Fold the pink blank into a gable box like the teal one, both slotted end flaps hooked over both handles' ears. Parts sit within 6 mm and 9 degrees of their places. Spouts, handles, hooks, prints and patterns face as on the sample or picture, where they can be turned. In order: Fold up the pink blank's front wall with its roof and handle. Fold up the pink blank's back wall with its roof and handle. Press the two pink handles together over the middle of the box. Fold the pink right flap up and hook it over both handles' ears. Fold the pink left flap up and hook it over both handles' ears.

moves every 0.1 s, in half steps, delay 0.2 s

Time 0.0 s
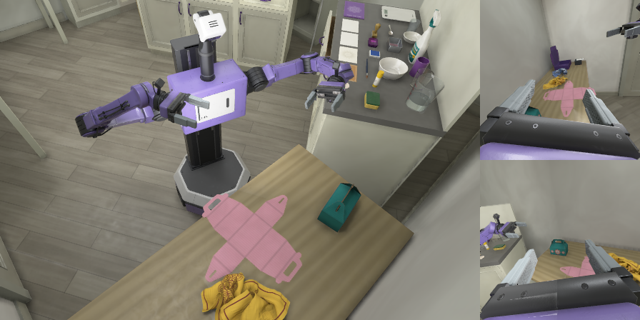C554 R475679422594507466466492406094e357726452 L580694448445507417424537553094e597729568

hold
R500496500 L500496500
R500486500e500486500 L500486500e500486500
R500468500e500468500 L500468500e500468500
R500450500e500452500 L500450500e500452500
R500436500e503440499 L500436500e499440497
R500438500e503442499 L500438500e501442498
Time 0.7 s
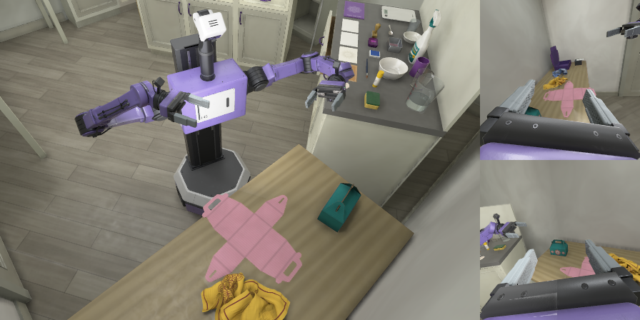C554 R475677422594507466466492406094e357722452 L580691448445507417424537553094e597725567

R500440500e501444498 L500440500e500444500
R500442500e500442500 L500440500e500444500
R500442500e500442500 L500442500e500442500
R499442502e500444500 L500444500e500444500
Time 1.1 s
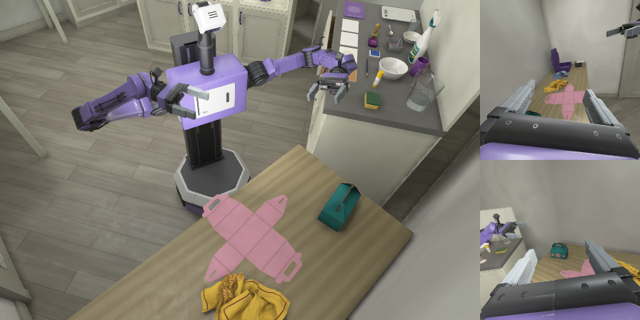C554 R475667422594507466466492406094e358713452 L580681448445507417424537553094e597716567

R499446502e500446500 L500446500e500446500
R500446500e500446500 L500446500e500446500
R500446500e500446500 L500446500e500446500
R500448500e500446500 L500446500e499446502
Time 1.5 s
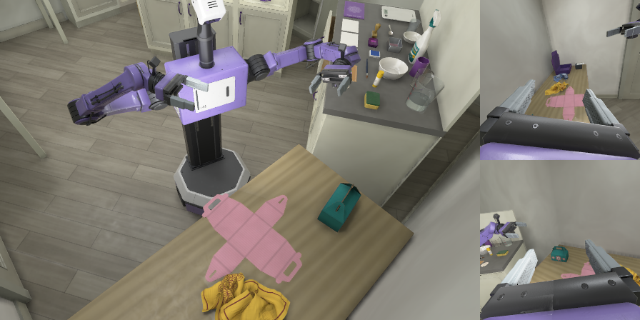C554 R475658422594507466466492406094e358704452 L580673448445507417424537553094e597707567

R500452500e497450501 L499452502e501450503
R500464500e497460503 L499464502e500458504
L500480500e501478503
Le500486500
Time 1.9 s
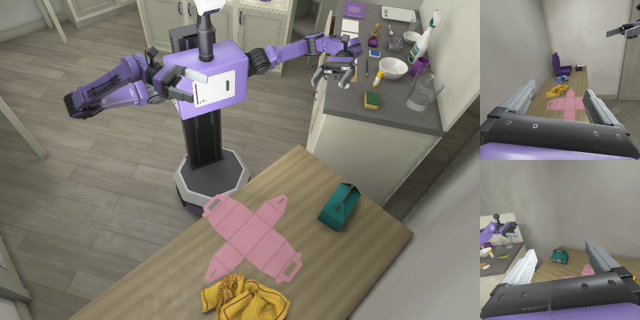C554 R475650422594507466466492406094e358696452 L580665448445507417424537553094e597699567

hold
hold
hold
hold
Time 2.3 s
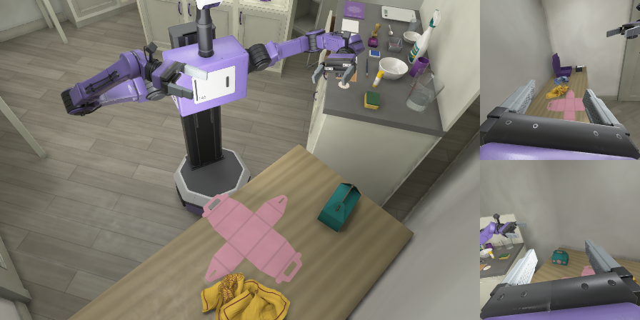C554 R475649422594507466466492406094e357695452 L580663448445507417424537553094e597698568

hold
B500500498
B500500490
B500500476
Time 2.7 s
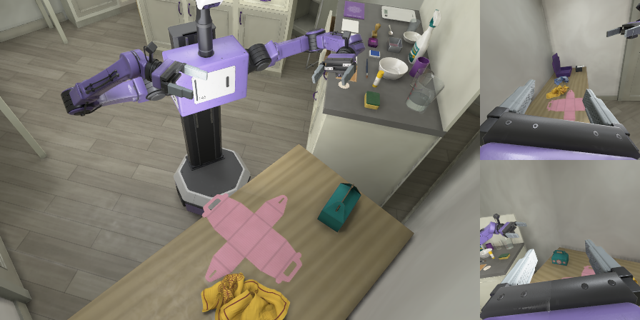C554 R475649422594507466466492406094e357695452 L580663448445507417424537553094e597698567

B500500461
R494500500 L494498498 B500500448
B500500438
R496500500 B500500430
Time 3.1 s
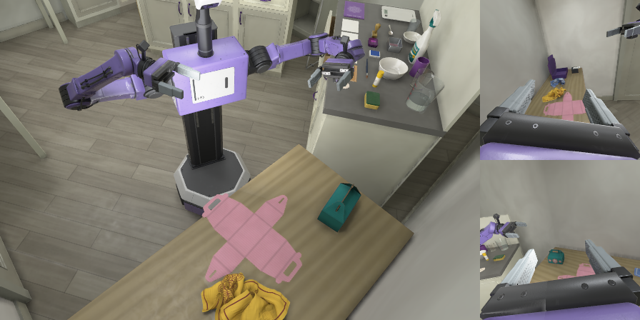C554 R464649421590507457457491410094e350695464 L571663437437507423429537561094e600698554

L498500499 B500500425
L498500499 B500500423
B500500423
B500500426
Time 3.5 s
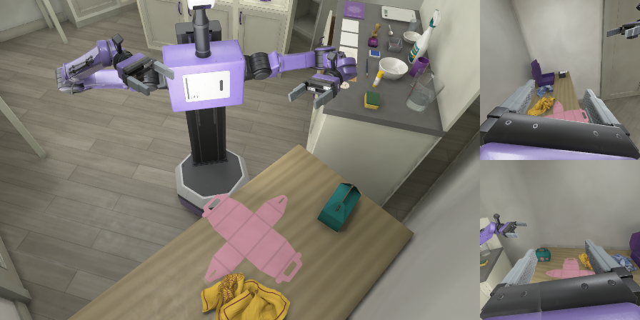C554 R440649424579507439439492421094e338695490 L548663417422507438444537574094e601697525

B500500432
B500500441
B500500452
L504500502 B500500464
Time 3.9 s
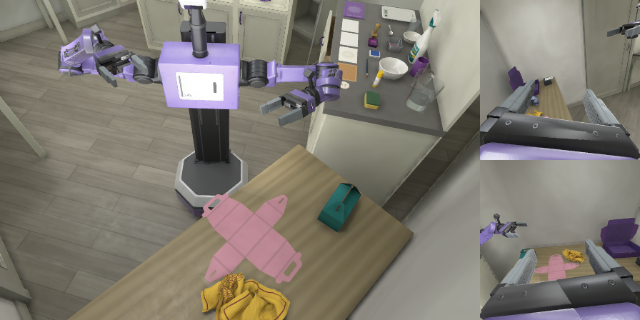C554 R419649431565507424425492435094e331695516 L522663403411507454460537584094e597697499

B500500478
R503500499 B501500492
R504500500 L506500502 B508500500
L504500500 B519500502
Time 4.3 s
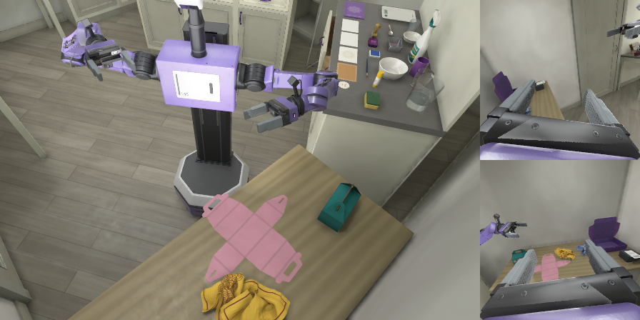C554 R411649435559507420420492441094e330695526 L513663399408507461466537587094e594698489

B532500501
B543500500
B552500500
B560500500
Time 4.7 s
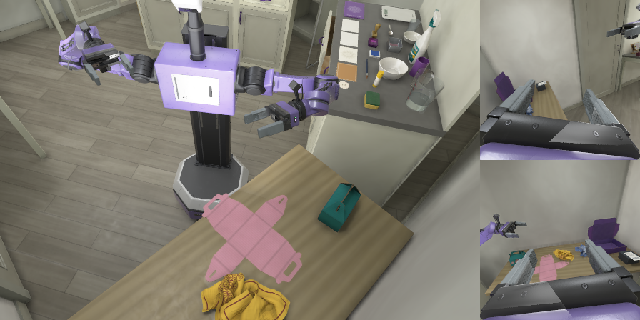C554 R411648424559507420420491440094e329695514 L512663388408507461466537586094e592698478

B565500501
B568500501
R500500496 B567500501
B566500500
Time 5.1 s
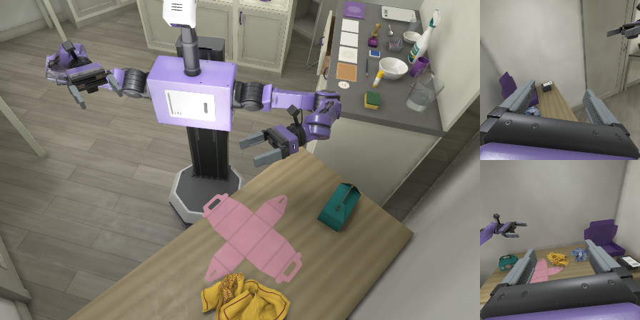C554 R407649397559507420420491440094e325695488 L509663362408507461466537586094e589698452

B561500500
B555500500
B545500501
B535500500
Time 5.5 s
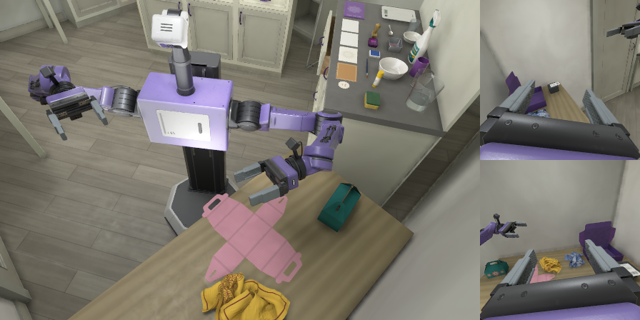C554 R404649371560507420420492440094e322695462 L506663335408507461466537586094e586698426

B523500500
B511500500
B503500506
B500500518
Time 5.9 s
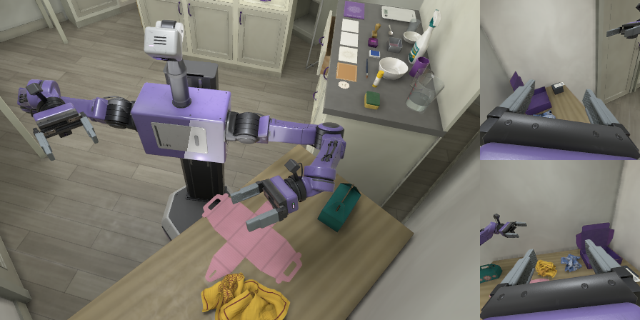C554 R402649360560507420420492440094e321695451 L504663324408507461466537586094e584698416

L502498505 B500500534
B500500549
R504502495 L505502498 B500500560
R505500498 B500500568
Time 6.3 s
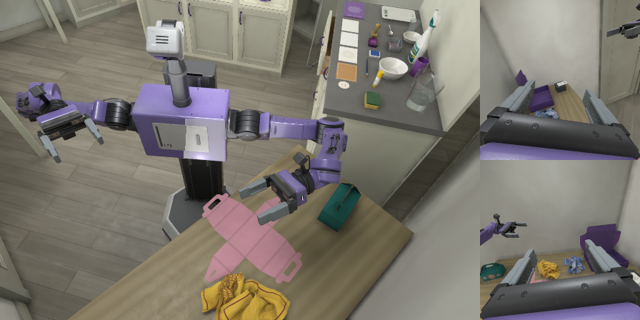C554 R411649357566507425426492434094e322695440 L515663330412507453458537583094e587698427

L505498504 B500500573
B500500576
B500500574
L500500500 B500500569
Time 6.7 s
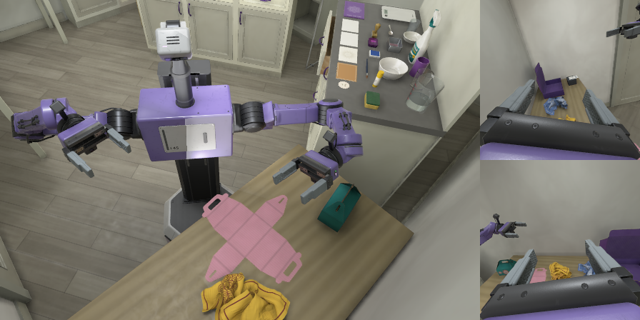C554 R434649349580507441441491420094e329695412 L541663346424507436442537573094e591698455

B500500560
B500500549
L496500498 B500500535
R496500500 B500500520
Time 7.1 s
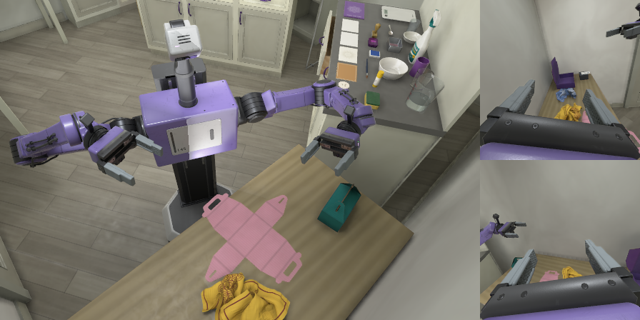C554 R454649347589507456456491410094e339695390 L561663363436507423430537561094e590698479

L495500496
R494500500
hold
hold
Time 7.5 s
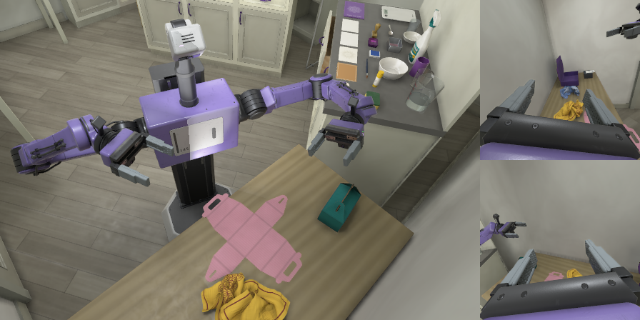C554 R457649347591507459460492409094e342695386 L564663366439507421428537559094e589698484

hold
hold
hold
hold
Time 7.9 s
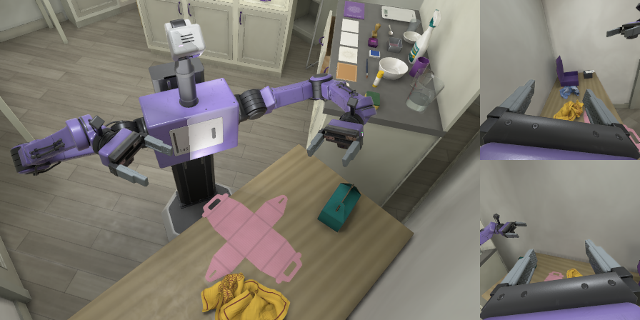C554 R457649347591507459460492409094e342695387 L563663366439507421428537559094e589698484

R491520501499500508460 L492512482497500501460
R481544503497500518460 L483526463496500505460
R471582508497496533460 L470552436494498508460
R462612513498494547469 L459576416495496513467
R462630519499490556500 L453598409496494516500
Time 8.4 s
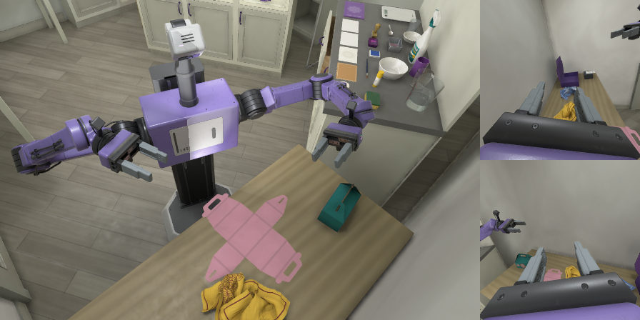C554 R455654348590513459460487409045e341697388 L561666362439504421427537558049e589696482

R466636525501486561500 L449614414499490519500e508502460
R471632529502484564500 L449626429505488524500
R474628532506484565500 L449636445510486528500
R474620531506486565500 L449640466516486530500
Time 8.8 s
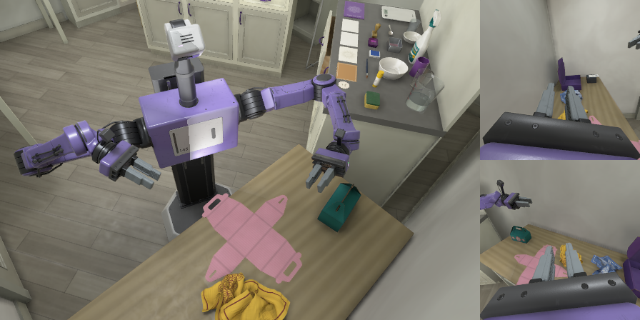C554 R449674351585539464471477407024e339703390 L554682348442498419422530555024e590695476

R474614531508486566500 L449640483521484533500
R476608527508488564500 L452632506526482532500
R479602526510488565500 L458622524529480529500
R485592522510488560500 L468604535531482524500
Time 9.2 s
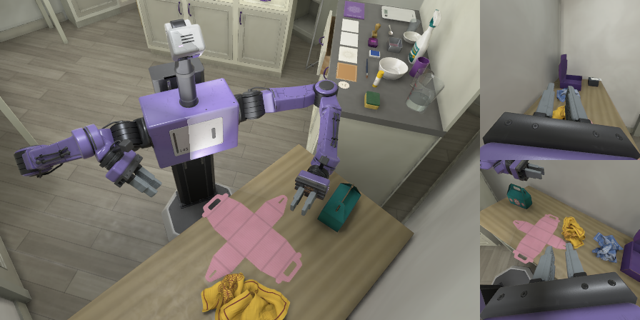C554 R446692355569567472487473405024e340701389 L546703344449496414414511550024e591701474

R491584522509488558500 L477588540531482519500
R502582522508484553500 L485578541532484511500
R514586523508480553500 L489578543536484502500
R532594528510472549500 L491578542538486492500
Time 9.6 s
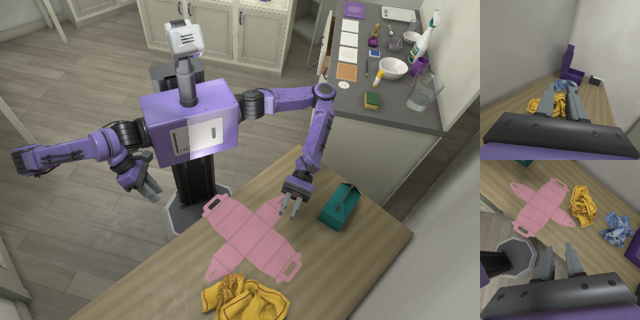C554 R444706359546586479502476403024e343693384 L542717350458505410409493542024e591707479

R551600534512462544500 L493578538541490484500
R567604543514454534500 L492580536544498477500
R576604551517448522500 L490582535546506471500
R580604559520446510500 L487584536546516467500
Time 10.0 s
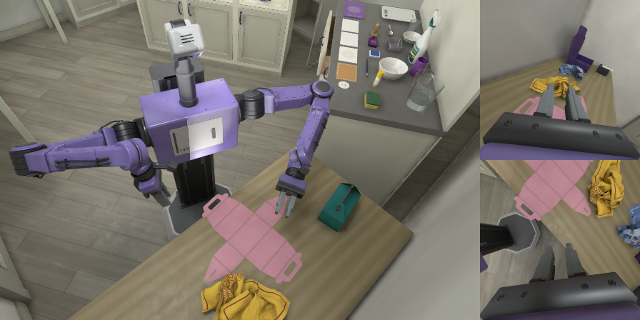C554 R450721363526596491524485404024e354682375 L541729356465526410406491534024e590708483

R578602567522444498500e575506433 L483584541548524463500
R575600574526446489500 L482580544548532463500
R571596581530446480500 L479576550548538463500e508490464
R562588580531452476500 L477566551546542467500e510492461
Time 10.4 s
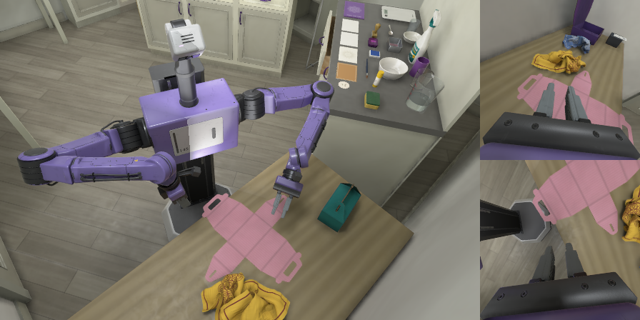C554 R462737373522597508551496414024e367680365 L539742362464553423409499541024e590707481

R552576573530460474500 L479554550540542471500
R540560562526470474500 L484540543533538479500
R530546549521480476500 L487530536526530485500
R519530532514488482500 L492520525517522490500
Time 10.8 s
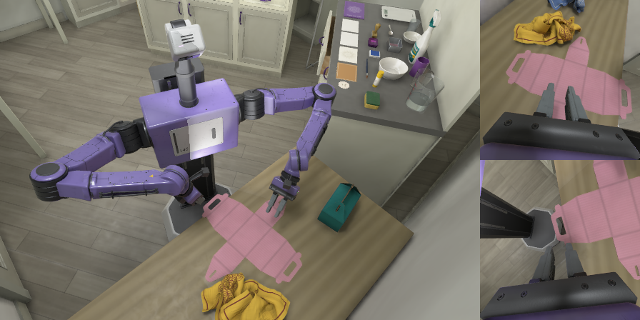C554 R471750384528591529570501428024e373688358 L536752369461574446420501560024e591705476

R510516517509494489500
hold
hold
hold
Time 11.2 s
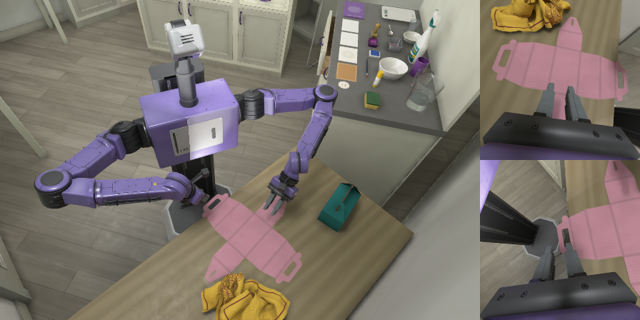C554 R473754388533587537574500433024e373692357 L535754372459580455426500567024e592705473

hold
R508522507503500497500 L495522496497500503500
R514546514507500494500 L489544489493500506500
R521570522507500492500 L485566483490500509500
R524578525508500490500 L482576480489500511500
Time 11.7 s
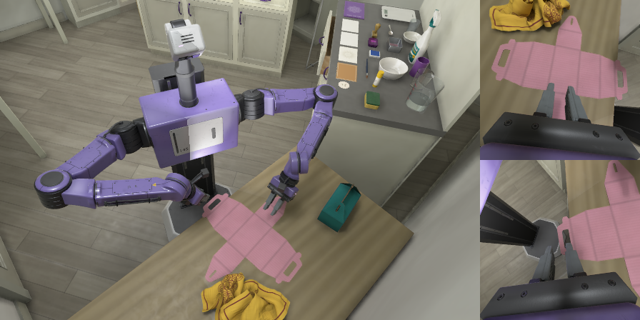C554 R474755389534586537574500433024e374694356 L535755372459579455426500567024e592705473

R522578524507500492500 L482574482489500511500
R517568522507500494500 L483566484490500509500
R513558516 L486554488
R510546513 L489544489494500504500
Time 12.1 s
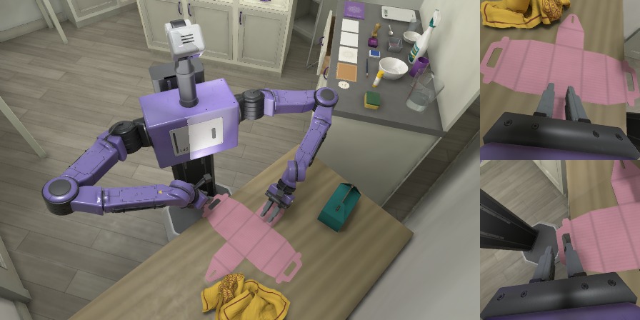C554 R478767392538583541574500433024e378700353 L532766369455574451426500568024e592707470

R506536507 L494532493494500504500
R505526504 L495524496
hold
L498506499
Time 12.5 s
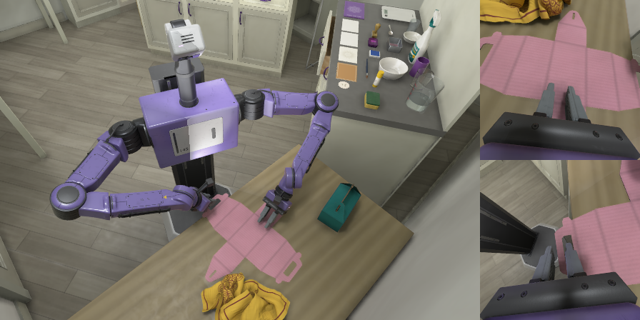C554 R479774394538582542574500433024e381703352 L530773367453571448426500568024e592709467

hold
hold
R500502500500500500497 L500508500
R500504500500500500497 L500510500
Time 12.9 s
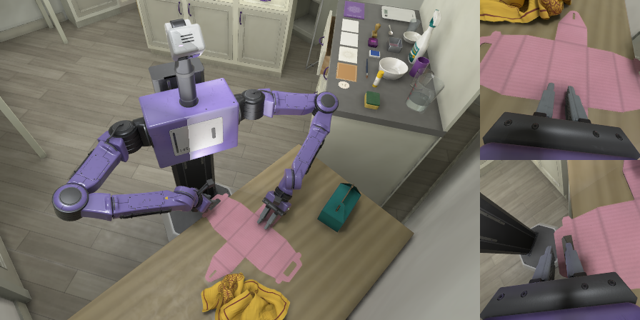C554 R479775394538582542574500433024e381703352 L530774367452571447426500567024e592709467

R500504500500500500497
hold
R501502498500500500497
hold
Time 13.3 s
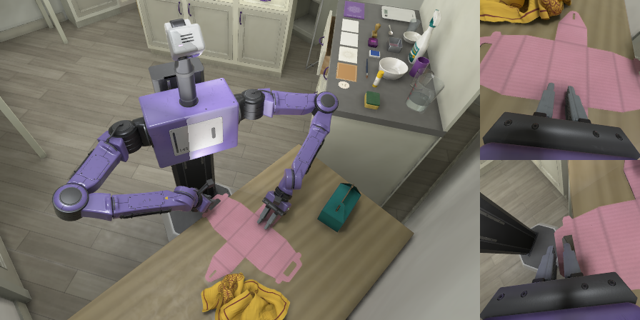C554 R479776395538582542574500433018e381703352 L530774367452570447426501567024e592709467

R501500498500500500497
hold
R501500498500500500497
hold
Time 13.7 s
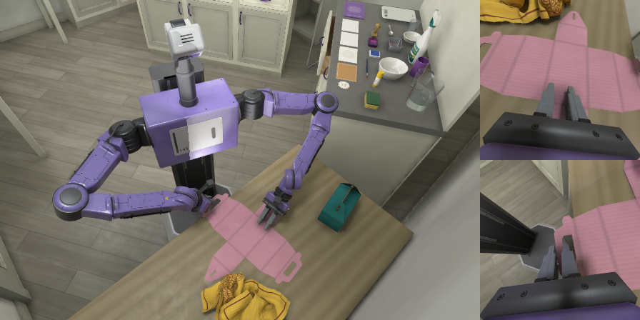C554 R479776394538582542574500433013e381703352 L530774367452570447426501567024e592709467

R501500498500500500497
R501500498500500500497
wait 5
R502500496
hold
hold
hold
R502494496503500503500
R502488496508500507500
R503478497514500514500
R504468495519500521500
R507458494524500527500
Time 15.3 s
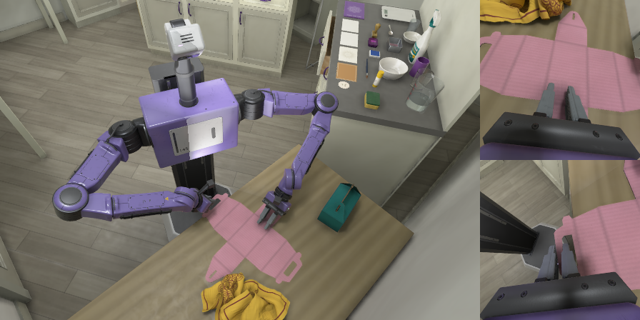C554 R479775394536582545574505433013e382703352 L530774367452570447426501567024e592709467

R509450493528500531500
R513444490531502534500
R515440489533502535500
R519440486533502535500
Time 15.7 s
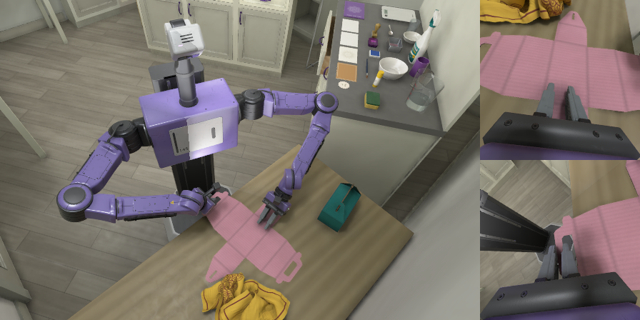C554 R480768393523580556572525435013e388701350 L530774367452570447426501567024e592709467

R519440484533502535500
R523440481533500535500
R526442478533500535500
R529444477533500535500
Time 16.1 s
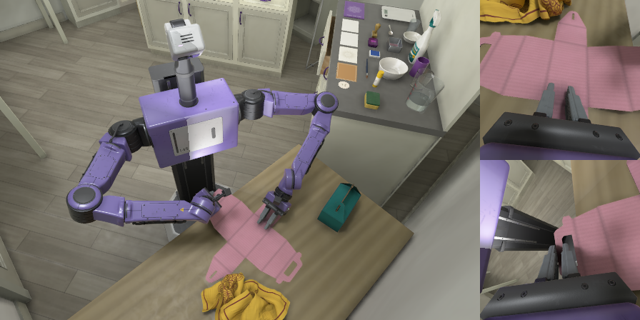C554 R482759391508571570564549442013e397699349 L530774367452570447426501567024e592709467

R531446476531502534500
R531454476528502531500
R528462479522502524500
R519476486515502517500
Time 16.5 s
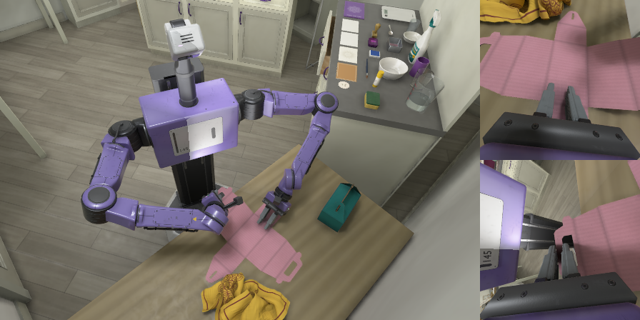C554 R486750387496559581553570452013e407699348 L530774367452570447426501568024e592709467

hold
hold
R503498499502500501500
hold
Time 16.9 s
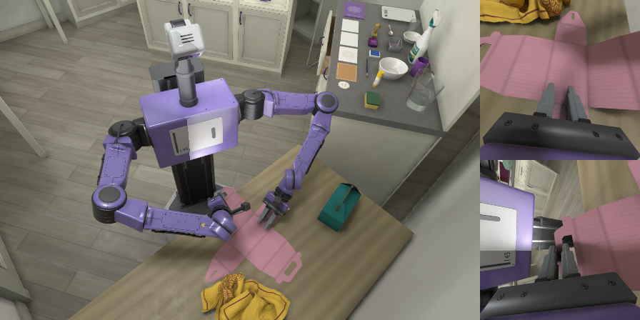C554 R488747386492553584548576457013e412699349 L530774367452570447426501568024e592709467

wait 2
R497508497493500491540
R493518495485500483540
R490528494476500473540
R486536492472498469535
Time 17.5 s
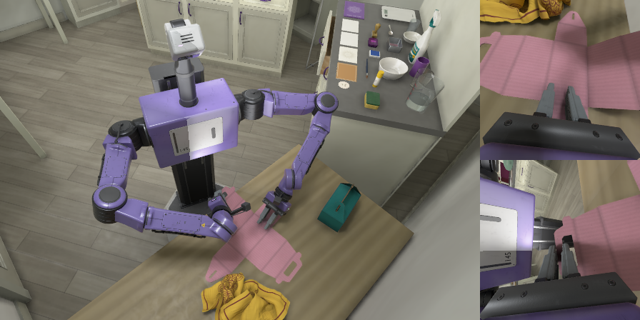C554 R488747386493554584549575456034e410699349 L530774367452570447426501568024e592709467

R486540492467498465500
R483542493466498462500
R480542496466500462500
R477544499466500462500
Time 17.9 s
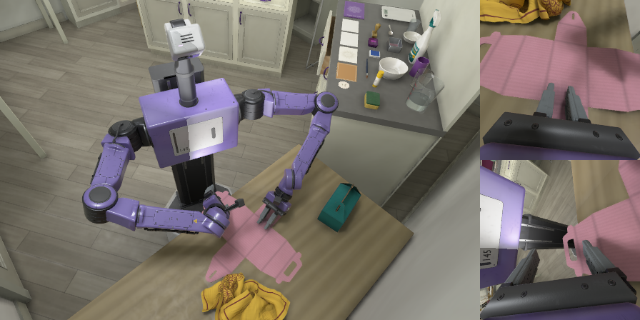C554 R486753385502567575560558446085e402698348 L530774367452570447426501568024e592709467

R475546503466500462500
R476546505466500462500
R481542503467500460500
R487536501467500460500
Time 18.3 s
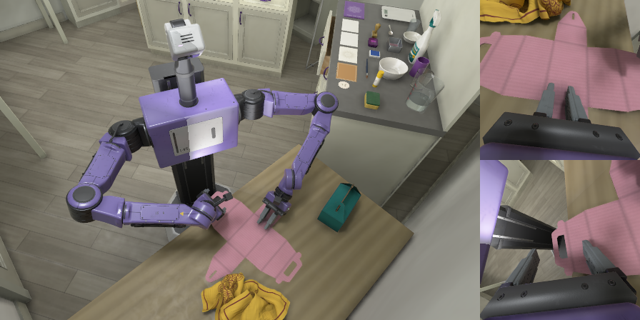C554 R483760385517577561570534437085e390699350 L530774367452570447426501568024e592709467

R491532496467500460500
R493528495466500462500e440502521
R498522495466500462500
R500518496468500463500
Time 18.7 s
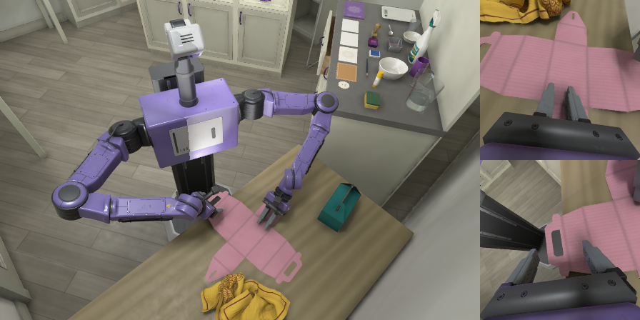C554 R480766385534582547574507434085e379701353 L530774367452570447426501568024e592709467

R505514493468500463500
R507508492470500464500
R508500490475500472500
R511488489482500480500
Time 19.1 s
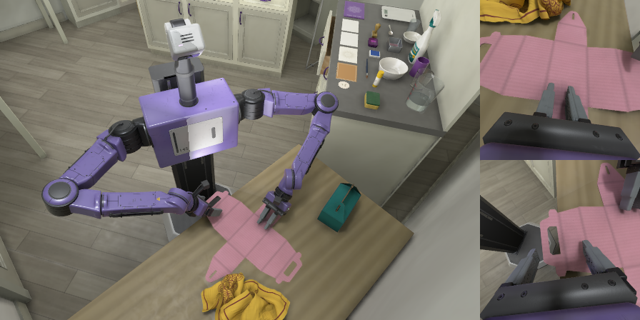C554 R480769384550580532573480435085e372702356 L530774367452570447426501568024e592709467

R509464489
R512440487
R516418483
R524406478
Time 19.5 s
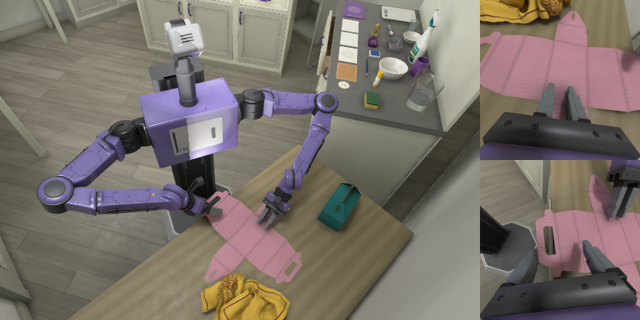C554 R482766383559577524570466437085e369701358 L530774367452570447426501568024e592709467

R534408469
R545416460
R557430450
R566444440
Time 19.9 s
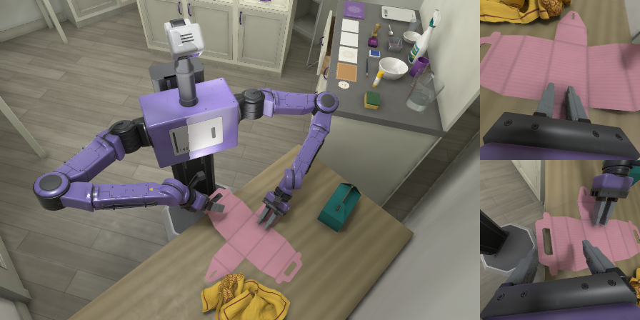C554 R485752379559577524570466437085e371695357 L530774367452570447426501567024e592709467

R571458438
R572470436
R574478435
R576484432502500501500
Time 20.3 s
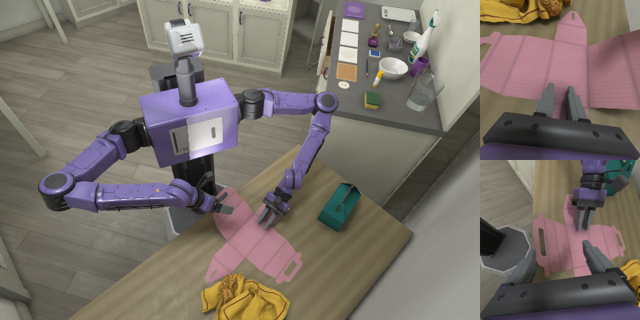C554 R495744371559577524570466437085e380692354 L530774367452570447426501567024e592709467

R583488424506500507500
R592494417510500513500
R598504413515500517500
R599518411516502519500
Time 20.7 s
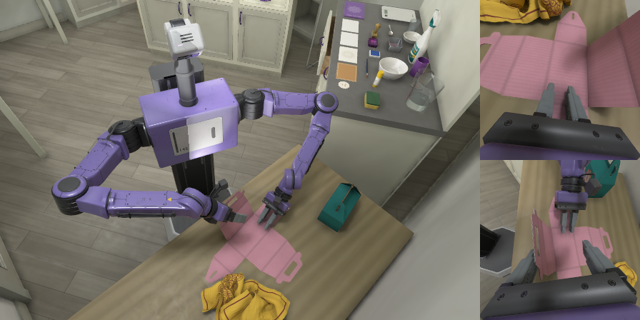C554 R506741360557578526571469437085e394692350 L530774367452570447426501567024e592709467

R594538418518502520500
R585554425518502518500
R570570440517500518500
R555580449515500515500
